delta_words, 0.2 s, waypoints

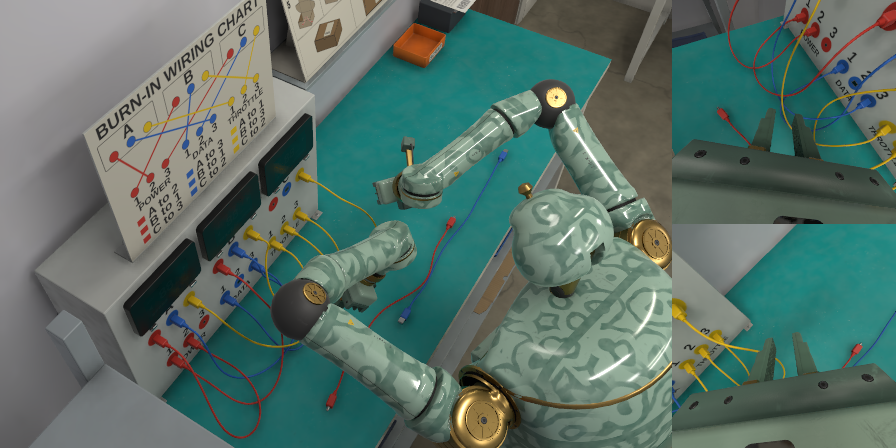R 117 1178 1032, -22 74 64, 94 0 34, 25. L -27 1220 752, -64 74 -19, -28 0 96, 25. Base. Camera 1369, 0 78 62, 100 0 0

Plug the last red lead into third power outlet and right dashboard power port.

R right 33 down 24 away 7 cw 9 L right 5 down 14 near 24 ccw 10 B500500500
